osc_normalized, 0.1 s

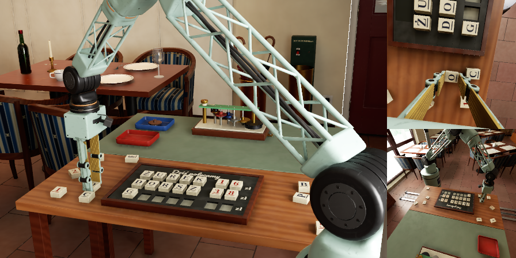R 825 -386 32, 0 0 -100, 3 100 0, 43. Base. Camera 79 854 690, 29 -90 -33, -95 -30 -2

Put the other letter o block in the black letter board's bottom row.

[0.000, 0.000, 0.025, 0.000, 0.000, 0.000, 0.61, 0.000, 0.000, 0.000]
